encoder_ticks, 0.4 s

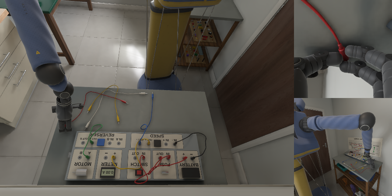R joints 79 77 -119 92 -42 -25 93, 606 -796 8, 20 -32 -93, 97 17 16, 0, tips 0 -12 158, 15 12 160, -15 5 157. Torso joints 873. Base. Camera 961 -482 793, -49 17 -86, 21 97 8
2942,2926,690,3092,1574,1765,3111,0,0,-12,158,15,12,160,-15,5,157,873,0,0,2048

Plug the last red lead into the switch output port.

2955,2942,703,3115,1546,1755,3112,0,0,-7,155,15,3,156,-15,4,157,873,0,0,2048
